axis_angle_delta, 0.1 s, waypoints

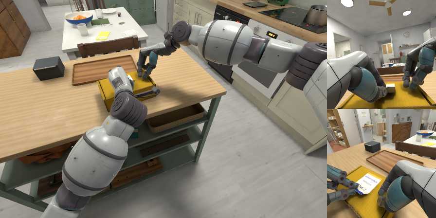R 825 -202 96, -25 51 -82, 90 43 -1, 0, tips 18 48 152, 24 71 155, 9 55 93. L 784 -115 110, 69 -28 -67, -73 -32 -61, 0, tips 21 -47 153, 25 -62 154, 9 -56 78. Base. Camera 217 -33 516, 63 -28 -72, -41 -91 0

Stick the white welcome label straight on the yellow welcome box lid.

right position: 3.0 3.3 1.3; rotation: 0.12 -0.57 -0.81 0.3; gripper: 0.0; thumb: 0.3 -0.2 0.1; index: 0.0 0.1 0.0; middle: 0.0 0.0 0.0
left position: 0.0 0.0 0.0; thumb: 0.3 -1.1 -0.3; index: 0.0 0.3 -0.2; middle: 0.0 0.1 0.1
base: 0.0 0.1 0.0
